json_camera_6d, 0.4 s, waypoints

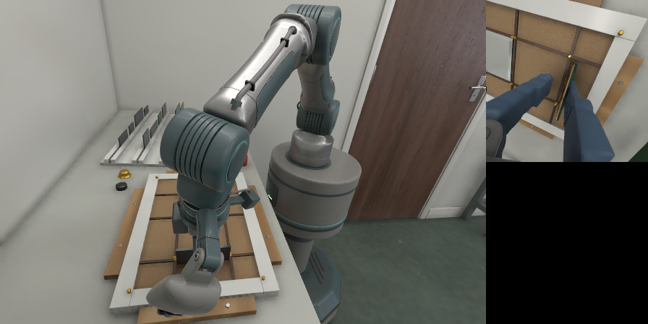R -70 165 448, -12 72 68, 14 69 -71, 26. Base. Camera 405, 8 -88 -48
{"arm": {"position": [-0.070, 0.165, 0.448], "rotation": [0.982, -0.011, 0.186, 0.142, 0.693, -0.707], "gripper": 0.026}, "base": [0.000, 0.000, 0.000]}

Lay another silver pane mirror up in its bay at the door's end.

{"arm": {"position": [-0.066, 0.178, 0.425], "rotation": [0.983, -0.007, 0.184, 0.146, 0.640, -0.755], "gripper": 0.034}, "base": [0.000, 0.000, 0.000]}
